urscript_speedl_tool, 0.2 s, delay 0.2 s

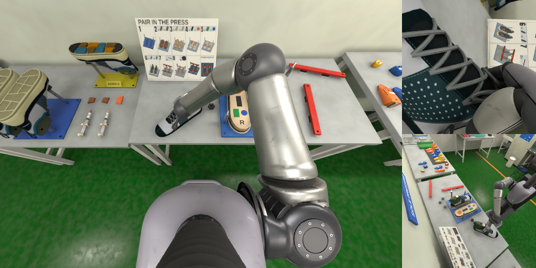R -83 580 399, 30 92 26, -64 0 77, 71, tips 13 -1 105, 17 82 106, 4 83 105, -11 83 102. Base. Head 0 66. Camera 1442, 0 91 41, 100 0 0

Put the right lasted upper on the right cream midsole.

speedl(in_tool([-0.016, 0.014, -0.015, -0.09, -0.01, -0.16]), a=5)
rq_move(83)
set_thumb([0.000, 0.000, 0.000])
set_index([0.000, 0.000, 0.000])
set_middle([0.000, 0.000, 0.000])
set_ring([0.000, 0.000, 0.000])
set_base([0.000, 0.000, 0.00])
set_head([0.00, 0.00])
